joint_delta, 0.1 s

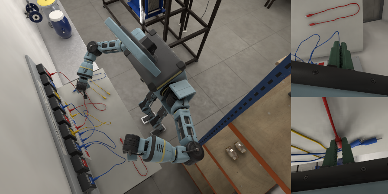R joints 93 43 -100 85 57 -89 136, 523 -385 804, 3 -50 -87, 100 6 0, 12. L joints 128 70 -82 109 103 -107 16, 428 382 1140, 6 -3 -100, 42 91 -1, 3. Torso joints 454. Base. Camera 452 580 2128, -24 -41 -88, -86 51 -1

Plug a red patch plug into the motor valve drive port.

R519519505570511458531489 L500500500501500500502503 B500500500
